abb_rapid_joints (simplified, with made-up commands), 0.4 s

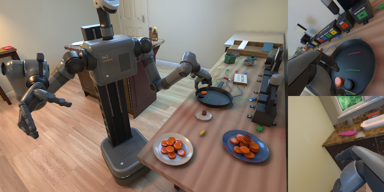R joints -11 53 48 131 -126 76 -85, 489 -390 292, 78 43 -46, 44 -89 -9, 96, tips 17 -13 122, 29 106 123, 6 107 125, -18 107 121. L joints 13 8 4 120 -34 -115 35, 452 391 84, -14 12 -98, -51 -86 -3, 28, tips 16 -16 123, 26 -77 125, 6 -44 75, -13 -40 66. Torso joints 619. Camera 953 -345 576, -71 44 -54, 56 82 -7
T_ROB_R: MoveAbsJ [-10.9,53.4,47.8,131.1,-125.6,76.2,-85.2], v10, fine, tool0;
T_ROB_R: g_MoveTo 96.0;
T_ROB_R: Set_thumb [16.8,-12.7,121.9];
T_ROB_R: Set_index [29.1,106.0,123.5];
T_ROB_R: Set_middle [5.6,107.0,124.6];
T_ROB_R: Set_ring [-18.0,106.8,121.1];
T_ROB_L: MoveAbsJ [13.4,7.9,3.8,120.3,-33.9,-115.4,35.4], v10, fine, tool0;
T_ROB_L: g_MoveTo 27.9;
T_ROB_L: Set_thumb [16.3,-15.9,123.5];
T_ROB_L: Set_index [26.2,-76.7,125.3];
T_ROB_L: Set_middle [5.6,-43.9,74.7];
T_ROB_L: Set_ring [-13.1,-40.3,66.2];
Set_torso [619.1];

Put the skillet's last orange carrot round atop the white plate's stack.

T_ROB_R: MoveAbsJ [-10.9,53.4,47.8,131.1,-125.7,76.1,-85.2], v10, fine, tool0;
T_ROB_L: MoveAbsJ [12.4,7.1,12.5,117.1,-35.4,-113.7,43.2], v150, fine, tool0;
T_ROB_L: g_MoveTo 28.0;
T_ROB_L: Set_thumb [16.3,-15.8,123.5];
T_ROB_L: Set_index [26.7,-76.7,125.3];
T_ROB_L: Set_middle [5.6,-43.9,74.9];
T_ROB_L: Set_ring [-13.2,-40.3,66.3];
